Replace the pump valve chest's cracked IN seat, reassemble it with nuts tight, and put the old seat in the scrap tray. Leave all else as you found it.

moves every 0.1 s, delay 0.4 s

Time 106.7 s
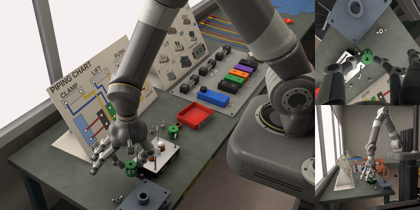C537 R480694441499600500400499501033t500470676i530612666m500527678r470612667e529539435

R514504516500517499500
R507511507500508499500r500498501
R502515503
R500510501
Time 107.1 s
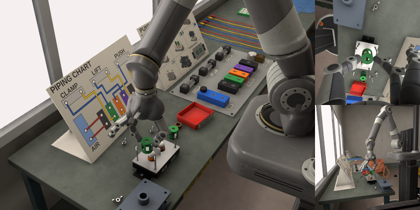C537 R492686455499600500414500550033t500470676i530611668m500527678r470613667e541533437

R499503500
hold
hold
R500500500
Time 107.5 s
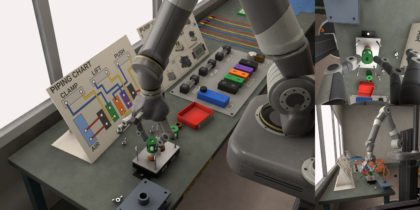C537 R494691457500600499417501556033t500470676i530610668m500527678r470611667e537535438

hold
hold
R500506500
R500513500
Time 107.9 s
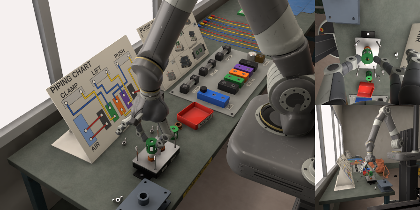C537 R494691457500600500417500556033t500470676i530610668m500527678r470611667e537535438

R500517500
R500517500
R500513500
R500509500
hold
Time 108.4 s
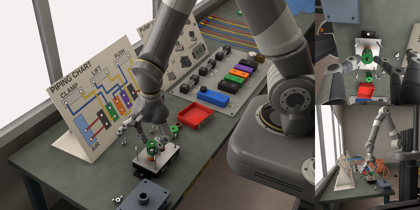C537 R494694457500600500417501556033t500470676i530610668m500527678r470611667e534537439

R501501500
hold
R500500500
hold
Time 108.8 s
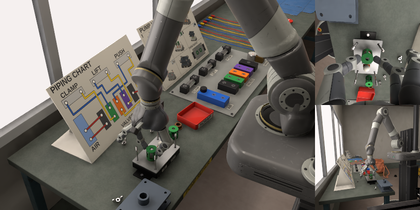C537 R494700457501600500417501556033t500470676i530610668m500527678r470611667e529540441

hold
hold
Rt500502500m500497500
R500501500t500501500m500499500
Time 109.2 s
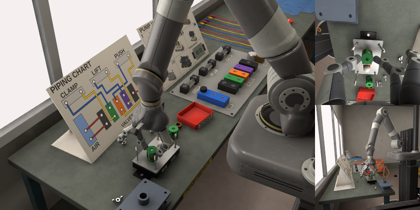C537 R494700457500600500417500556033t500470676i530610668m500527678r470611667e529540441

Rt500498500m500502500
R500499500t500497500m500503500
R500492500t500495500m500504500
R501483501i500501499m500505500r500501499
R504473506i500507495r500507495
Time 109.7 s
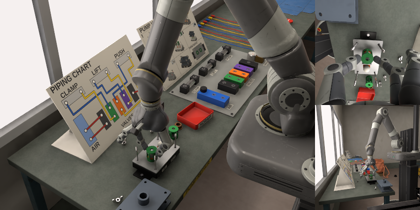C537 R494701457500600500417500556034t500469676i530610668m500527678r470611667e529540441

R507469514i500510492m500503500r500510493
R514478526t500499500i500510492r500510493
R520491538i500508494r500507494
R524503546
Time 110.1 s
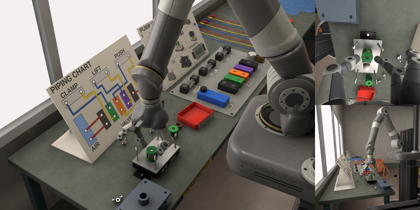C537 R494695457500600500417500556043t500465676i530611667m500532678r470611667e535536440

R526512549i500503498r500502498
R525525547r500503497
R523535543r500503497
R517533533r500505496
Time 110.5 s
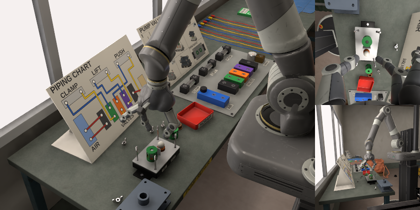C537 R501688470500600500417500556046t500464676i530623658m500534678r470622659e543533445

R511523521r500503497
R505511509
Rr500505496
Rr500503497
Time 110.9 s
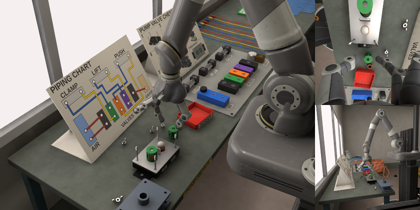C537 R512700490501600499417501556046t500464676i530625657m500534678r470619662e539541463

hold
Rr500505496
Rr500503497
hold
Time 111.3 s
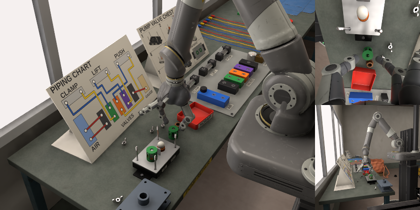C537 R514704494500600499417501556046t500464676i530625657m500534678r470619662e538543466

Rr500505496
Rr500505496
R500502500
R500506501r500504496
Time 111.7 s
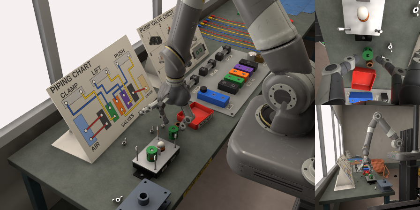C537 R514704494500600500417500556046t500464676i530625657m500534678r470620661e538543466

R500510501r500502498
R499512501t500504500m500495500
R500510500t500512500m500488500
R500506500t500501500m500497499
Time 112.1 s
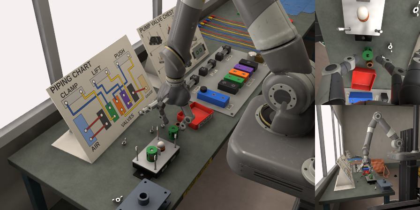C537 R514705494500600500417500556046t500464676i530625657m500534678r470623659e537544466

R500503500t500504499i500497502m500495498r500496504
Ri500499500m500496499r500499500
Rt500504499i500498502m500493499r500496503
Ri500494505r500495504
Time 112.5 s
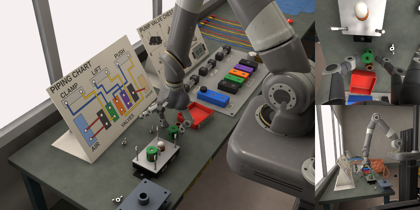C537 R514709494500600499417501556034t500469676i530625657m500527679r470625657e535547469

Rm500495499r500494505
Rr500494505
R500499500i500495504r500493505
R500491500i500495504
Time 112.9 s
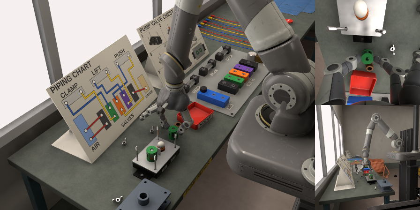C537 R514710494500600500417500556034t500469675i530623658m500526678r470622659e535547469

R500481498
R495466488i500499501r500498501
R489456476
R482457461501500500500
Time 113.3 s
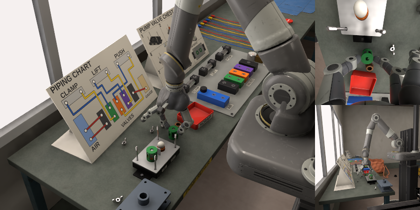C537 R514709494500600500417501556033t500469676i530615665m500526678r470614666e536546468

R478465451i500503498
R479481454
R484497464
R491510481
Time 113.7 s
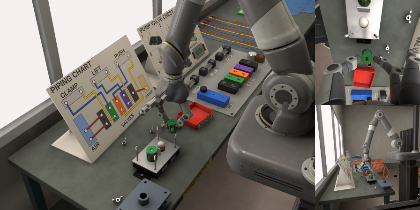C537 R510693487500600500417500556033t500469676i530613666m500526678r470611667e543535452

R496516493499500500500
R499511499
hold
hold
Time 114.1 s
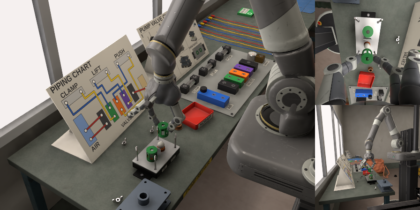C537 R502687469500600501417499556033t500469676i530615665m500526678r470611667e543533442

hold
hold
R499501500
R499503500
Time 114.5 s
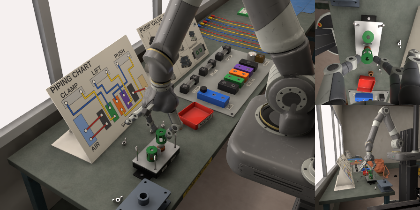C537 R502691468500600500417500556033t500469676i530615665m500526678r470611667e541534444

R499508501
R500512501
R500515500
R500516499
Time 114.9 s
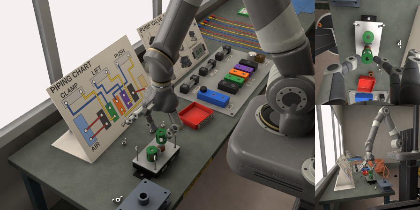C537 R502691468500600500417500556033t500469676i530615665m500526678r470611667e540535444

R500513500
R501509501
R501504500
hold
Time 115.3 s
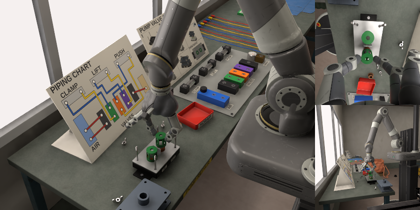C537 R501697468500600500417500556033t500469676i530615665m500526678r470611667e535538447

hold
hold
hold
Rt500502500m500497499
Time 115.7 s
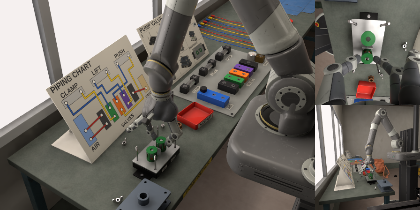C537 R502700468500600500417500556033t500469676i530615665m500526678r470611667e533540448

R500501500t500499500i500501500m500499500
Rt500498500m500502500
R500499500t500497500m500503500
R500490500t500496500m500504500
R500482499m500505500r500501499
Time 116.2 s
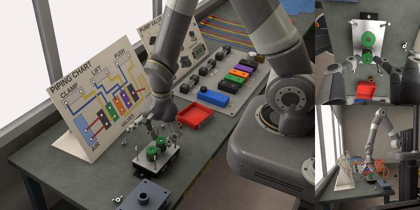C537 R502700468500600500417500556034t500469676i530615665m500526678r470611667e533539448

R498480491t500498500i500505496m500505500r500507495
R496483481i500507495m500503500r500510493
R492490466i500507494r500511492
R489497452i500505496
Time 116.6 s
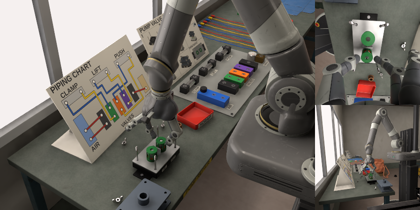C537 R501698468500600500417500556040t500466676i530616665m500529678r470611667e534539447

R488501445r500504496
R487500442i500503497
R487500441r500502498
R487500441
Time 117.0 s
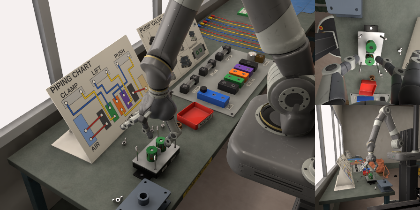C537 R499692457500600500417499556045t500465676i530621660m500533678r470621660e539534440

R488500443
R489501448
R492506461
R494511474
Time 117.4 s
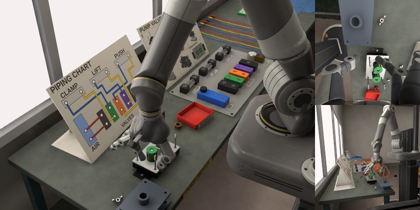C537 R492692428500600501417499556045t500465676i530624657m500533678r470624657e537535423

R497508488
R499502497
hold
hold
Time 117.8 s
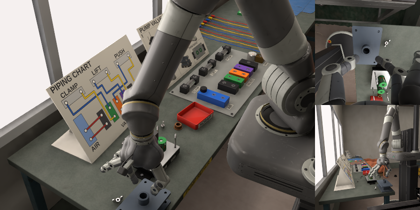C537 R489694411500600501417500556045t500465676i530624657m500533678r470625656e535536414

hold
R500504501
R501508501
R500514501
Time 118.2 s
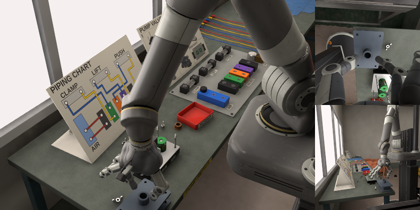C537 R488695409500600500417500556045t500465676i530624657m500533678r470625656e533538413

R500517501t500504500m500496500
R500514500t500512500m500488500
R500508500t500512500m500488500
R500503500t500503499i500499501m500496499r500499501
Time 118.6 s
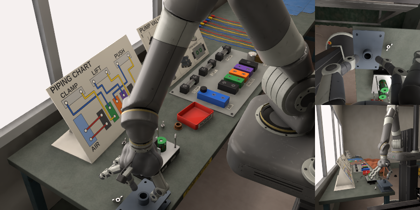C537 R488699410500600500417500556045t500465676i530624657m500533678r470625656e530540413

Rt500505498i500495505m500491497r500496503
Rt500509496i500493506m500485494r500493506
Rt500510497i500493506m500485495r500492506
Rt500511497i500492506m500485495r500492506
